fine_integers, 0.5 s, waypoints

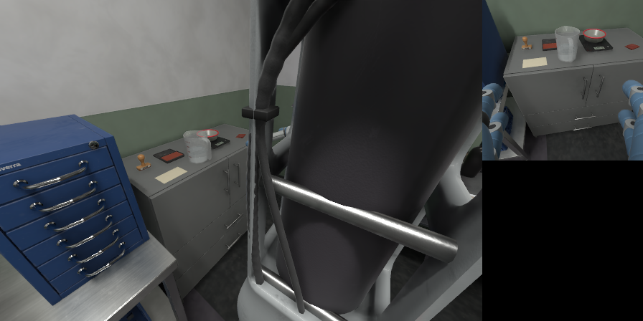R 557 -317 256, 89 -10 -44, -11 -99 1, 126, tips 18 -74 147, 18 74 147, -18 74 147, -18 -74 147. Base. Camera 298 121 466, 57 -67 -48, -76 -65 0
55728,-31689,25619,26038,-1399,16318,12610,1842,-7383,14668,1842,7362,14674,-1842,7363,14674,-1842,-7364,14674,0,0,0

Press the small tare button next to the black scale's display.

55771,-31706,25582,26050,-1403,16311,12610,1842,-7381,14669,1842,7362,14675,-1842,7362,14674,-1842,-7362,14675,12128,364,-1569
